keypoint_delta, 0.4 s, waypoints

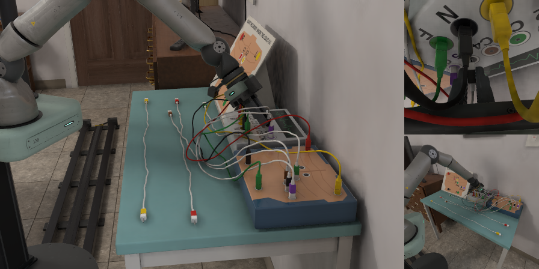R 151 475 1196, 56 77 -31, 49 0 87, 11. Base. Camera 567, -1 39 92, 100 3 0

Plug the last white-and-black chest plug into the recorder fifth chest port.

R500513500505501510494501491 B500500500
